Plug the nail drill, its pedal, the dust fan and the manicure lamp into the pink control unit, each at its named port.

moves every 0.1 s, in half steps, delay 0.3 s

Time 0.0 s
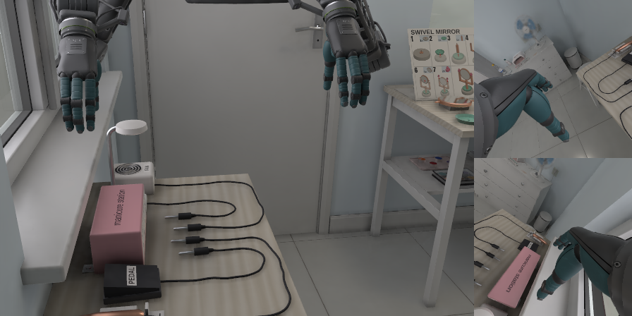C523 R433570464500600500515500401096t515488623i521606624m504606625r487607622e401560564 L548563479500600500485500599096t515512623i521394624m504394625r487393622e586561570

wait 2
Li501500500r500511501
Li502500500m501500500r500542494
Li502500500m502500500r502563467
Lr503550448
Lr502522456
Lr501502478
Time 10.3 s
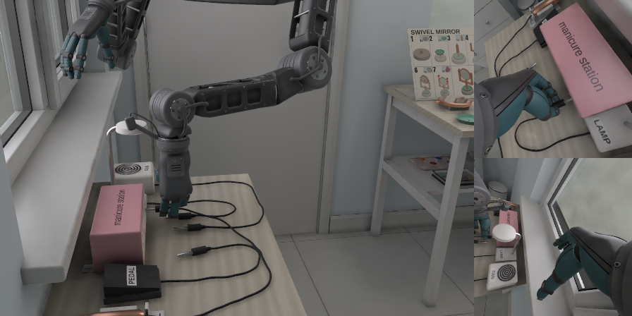C523 R417563532500600500453500412096t515488623i521606624m504606625r487607622e409569623 L461626480484587546476451584009t515466624i524442625m507442625r490456555e538564532

Lt504485495
Lt504484495i499509497
Lm500506497
L492498499t505478491i498512495m500509495
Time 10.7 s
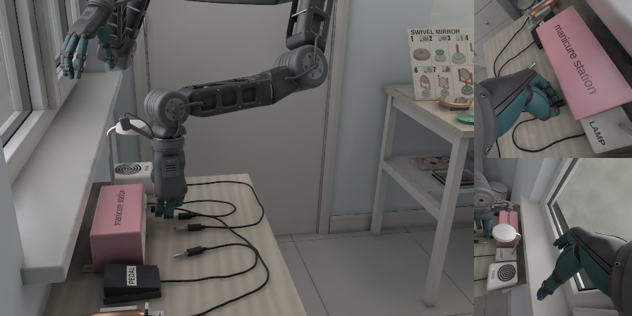C523 R417563532500600500453500412096t515488623i521606624m504606625r487607622e409569623 L460626479484587546476451584008t514466624i523442625m506443625r490456555e536563532

L485498501t505477491i497513495m500510495
L476496501t505476490i497514495m499511495
L470494501
L465492502499500502500
L462492505
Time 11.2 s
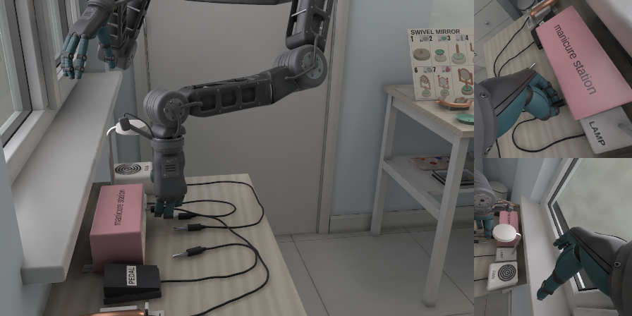C523 R418563532500600500453500412096t515488623i521606624m504606625r487607622e409569623 L459626479484587546475451584007t514465624i524442625m507443624r490456555e535563532

L466494504
L469492503
L464492503
L463492503t505477491i498514495
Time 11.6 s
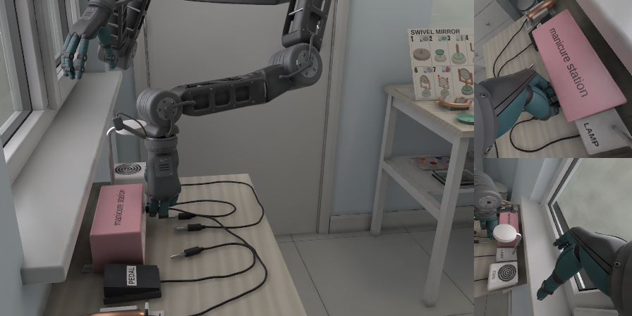C523 R418563531500600500453500412096t515488623i521606624m504606625r487607622e409569623 L456626479485588545474452584007t514464623i524441626m505442625r490456555e532562531

L463492503
L463492503
hold
hold
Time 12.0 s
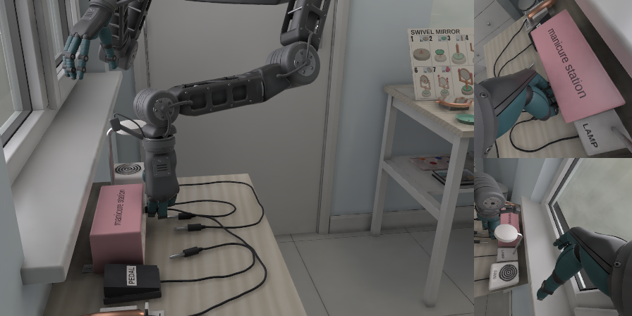C523 R418563532500600500453500412096t515488623i521606624m504606625r487607622e409569623 L456626479486588546473452584007t512464623i524442626m505442625r490456555e530561531

L473494503t506479492i497512495m501511495
L484496502t506481493i498511496
L496498500t505482494m501510496
L504500501t505483494i498510496
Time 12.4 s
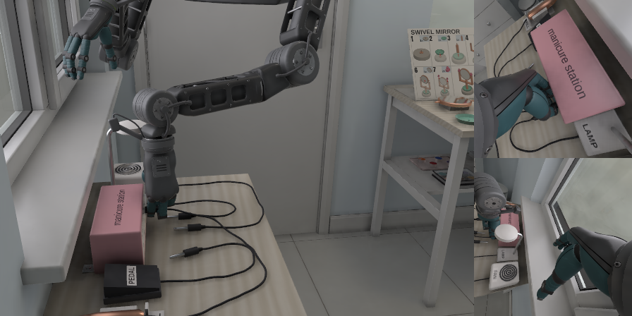C523 R418563532500600500453500412096t515488623i521606624m504606625r487607622e409569623 L456626479486588546473452584007t512464623i524442626m505442625r490456555e530561531

L506500502t504483494m500509496
L507500503t502487496i498507497m499506497
Lt500496499i500503499m500502499
L502502501t499501500i501499500m500499500
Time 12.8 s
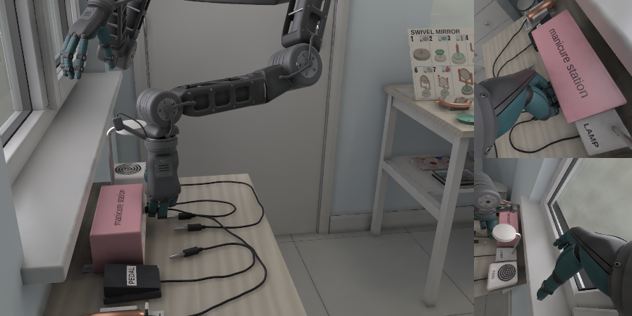C523 R417563532500600500453500412096t515488623i521606624m504606625r487607622e409569623 L457626479484587546475452584008t514465624i524441626m507442625r490456555e533563531

L503500499t499503500i500498500m500497500
Lt499505500i500496500m500495500
Lt500506500i499494500m500494500r500502504
Lt501503500i499496500m500496500r500501505
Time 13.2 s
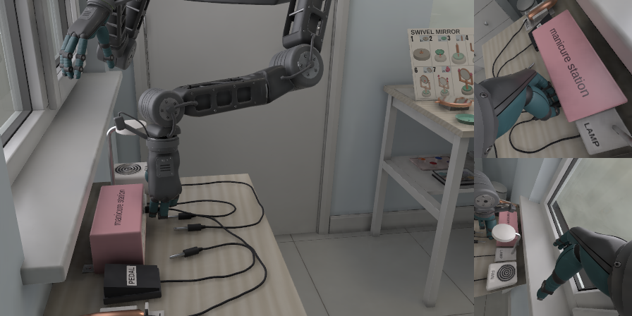C523 R417563532500600500453500412096t515488623i521606624m504606625r487607622e409569623 L457626479483587546476452584012t514467624i525440626m506441625r490456555e534563532

Lr500501505
Lr500501505
Li500501500r500501505
L504492495t500502500i500499500m500498500r500501504
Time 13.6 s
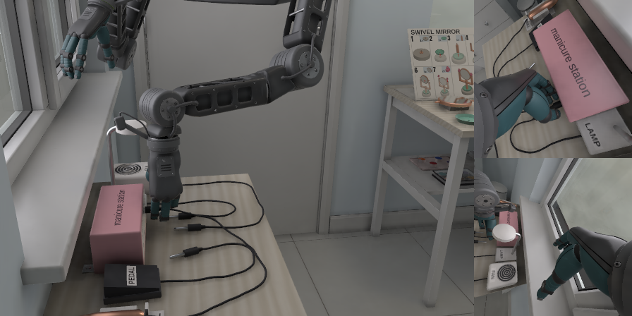C523 R417563532500600500453500412096t515488623i521606624m504606625r487607622e409569623 L457626479483587546476452584021t514471624i524435626m506435625r490458560e534563532

L513478488
L526470476494500500500r500501501
L542472465485502499500
L557482458478504496500
